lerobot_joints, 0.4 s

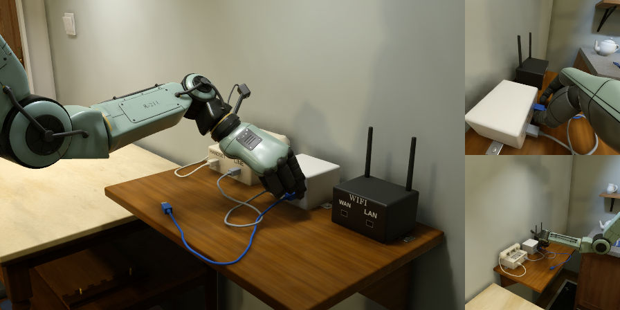R joints -2 21 73 -48 -80 115, 703 -146 45, 47 -17 -87, -22 -97 7, 13, tips 19 34 149, 21 79 150, 8 52 89, -14 48 80. Torso joints 786. Camera -55 -674 424, 71 63 -32, 66 -75 -1
{"j1.pos": -1.6, "j2.pos": 21.4, "j3.pos": 73.4, "j4.pos": -47.5, "j5.pos": -80.5, "j6.pos": 115.4, "grip.pos": 11, "thumb_x.pos": 19.5, "thumb_y.pos": 33.6, "thumb_z.pos": 148.8, "index_x.pos": 20.6, "index_y.pos": 79.3, "index_z.pos": 150.2, "middle_x.pos": 8.0, "middle_y.pos": 52.2, "middle_z.pos": 88.9, "ring_x.pos": -13.6, "ring_y.pos": 48.4, "ring_z.pos": 79.6, "t1.pos": 785.5}

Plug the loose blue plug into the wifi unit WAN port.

{"j1.pos": -2.0, "j2.pos": 15.4, "j3.pos": 85.5, "j4.pos": -44.1, "j5.pos": -79.9, "j6.pos": 106.0, "grip.pos": 12, "thumb_x.pos": 19.5, "thumb_y.pos": 33.3, "thumb_z.pos": 148.7, "index_x.pos": 20.4, "index_y.pos": 79.2, "index_z.pos": 150.2, "middle_x.pos": 8.0, "middle_y.pos": 52.4, "middle_z.pos": 89.2, "ring_x.pos": -13.6, "ring_y.pos": 48.4, "ring_z.pos": 79.7, "t1.pos": 785.5}
